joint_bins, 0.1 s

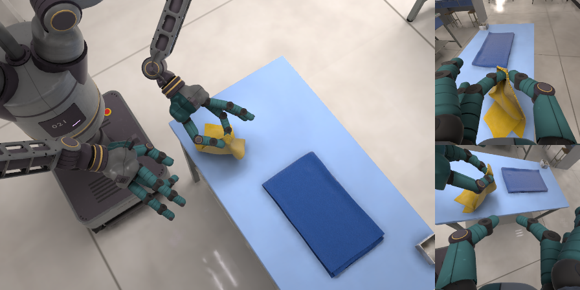R joints 4 51 26 129 -2 -25 12, 586 234 1050, 37 68 -63, 93 -23 30, 45, tips 0 -38 232, 37 164 206, 0 36 235, -37 164 207. L joints 87 58 42 145 162 65 -158, 570 457 990, 86 22 -45, 20 -97 -11, 0, tips 0 15 233, 37 -125 232, 0 -13 236, -37 -124 232. Torso joints 213. Camera 1093 176 2396, -34 17 -93, 54 84 -5

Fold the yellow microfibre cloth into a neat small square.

131 130 130 129 126 125 129 57 128 128 128 128 128 128 128 128 128 128 128 128 116 119 119 127 130 127 141 0 128 128 128 128 128 128 128 128 128 128 128 128 128
